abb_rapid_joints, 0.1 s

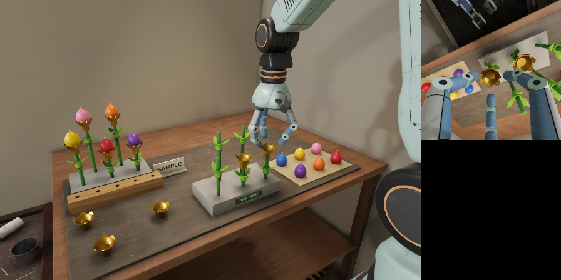R joints 31 -1 120 6 53 -48, 305 -178 170, 0 0 -100, 97 24 0, 52, tips 0 -34 146, 30 17 146, -30 18 147. Torso joints 239. Base. Camera 31 407 452, 57 -71 -41, -79 -62 -2
MoveAbsJ [30.6,-1.2,119.9,6.1,53.3,-48.1], vmax, fine, tool0;
g_MoveTo 52.5;
Set_thumb [0.0,-34.3,146.5];
Set_index [29.6,16.8,146.1];
Set_middle [-29.6,17.5,146.9];
Set_torso [239.0];
Set_base [0.0,0.0,0.0];

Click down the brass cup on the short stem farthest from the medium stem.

MoveAbsJ [31.2,-1.8,120.7,7.4,52.3,-49.5], vmax, fine, tool0;
g_MoveTo 50.8;
Set_thumb [0.0,-31.4,146.5];
Set_index [27.7,15.8,146.5];
Set_middle [-26.5,15.5,146.9];
